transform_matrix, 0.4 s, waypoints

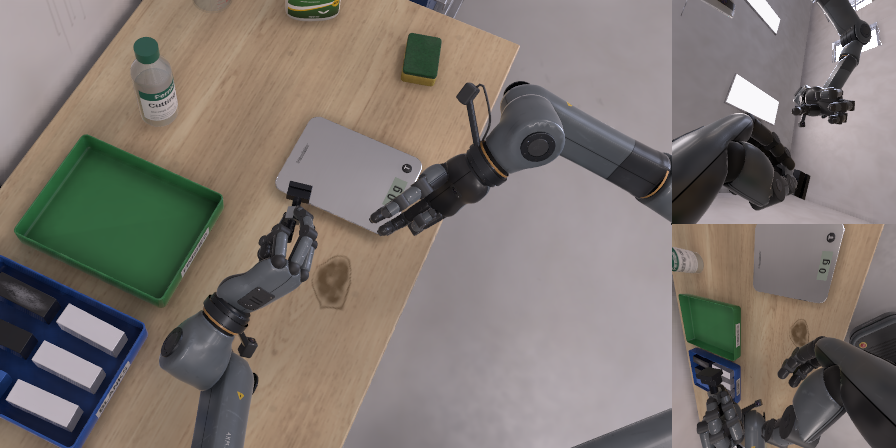R 499 146 256, -21 97 -11, 23 -6 -97, 53, tips 17 12 124, 27 82 125, 6 82 124, -13 40 67. L 532 271 252, 84 -54 4, 42 61 -67, 9, tips 17 -36 123, 24 -58 124, 6 -65 124, -14 -43 56. Camera 88 456 1223, 39 -22 -89, -35 -93 8
right matrix: 0.950 0.227 -0.214 0.499 0.232 -0.056 0.971 0.146 0.208 -0.972 -0.106 0.256; gripper: 0.053; thumb: 0.017 0.012 0.124; index: 0.027 0.082 0.125; middle: 0.006 0.082 0.124; ring: -0.013 0.040 0.067
left matrix: -0.336 0.425 0.840 0.532 -0.582 0.608 -0.540 0.271 -0.741 -0.671 0.043 0.252; gripper: 0.009; thumb: 0.017 -0.036 0.123; index: 0.024 -0.058 0.124; middle: 0.006 -0.065 0.124; ring: -0.014 -0.043 0.056

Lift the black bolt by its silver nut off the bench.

right matrix: 0.950 0.227 -0.215 0.499 0.233 -0.056 0.971 0.147 0.208 -0.972 -0.106 0.256; index: 0.027 0.081 0.125; ring: -0.013 0.040 0.066
left matrix: -0.495 0.753 0.433 0.490 -0.276 0.336 -0.901 0.254 -0.824 -0.565 0.041 0.259; gripper: 0.001; thumb: 0.021 -0.062 0.111; index: 0.024 -0.043 0.118; middle: 0.006 -0.052 0.119; ring: -0.013 -0.042 0.057
